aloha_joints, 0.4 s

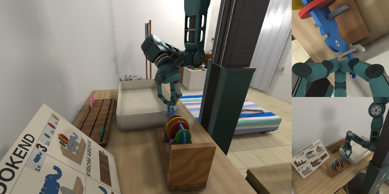R joints -36 -13 127 54 -110 111, 166 194 154, -18 7 -98, 60 -79 -17, 0, tips 0 -10 151, 6 3 151, -7 4 153. Torso joints 783. Base. Camera 230 681 404, 8 -90 -42, -100 -7 -2
[-0.623, -0.233, 2.208, 0.940, -1.921, 1.945, 0.00, 0.000, -0.010, 0.151, 0.006, 0.003, 0.151, -0.007, 0.004, 0.153, 0.783, 0.000, 0.000, 0.000]

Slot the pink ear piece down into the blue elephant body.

[-0.623, -0.230, 2.216, 0.944, -1.928, 1.954, 0.02, 0.000, -0.012, 0.152, 0.011, 0.006, 0.152, -0.011, 0.006, 0.152, 0.783, 0.000, 0.000, 0.000]
